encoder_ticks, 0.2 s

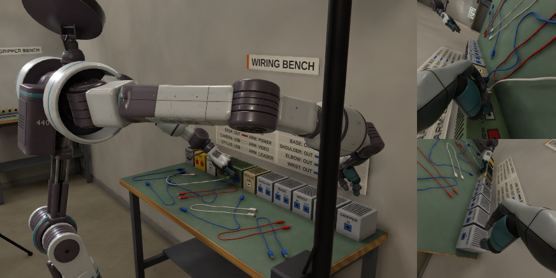R joints 109 64 -123 66 -32 48 72, 760 -582 208, 37 -10 -92, 27 96 0, 14, tips 21 34 153, 23 83 155, 8 54 93. L joints 93 36 -121 79 -16 12 56, 789 95 42, 53 -10 -84, 4 99 -10, 2, tips 26 -41 133, 27 -72 135, 9 -56 78. Torso joints 557. Base. Camera -370 -1276 739, 58 77 -27, 80 -60 -2
3283,2774,651,2794,1686,2591,2868,14,21,34,153,23,83,155,8,54,93,3102,2452,674,2951,1863,2183,2684,2,26,-41,133,27,-72,135,9,-56,78,557,0,0,2048

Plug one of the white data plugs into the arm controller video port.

3278,2769,653,2787,1690,2594,2865,14,22,34,153,23,82,155,8,54,92,3096,2445,679,2932,1865,2191,2684,0,27,-64,122,31,-51,122,9,-56,78,557,0,0,2048
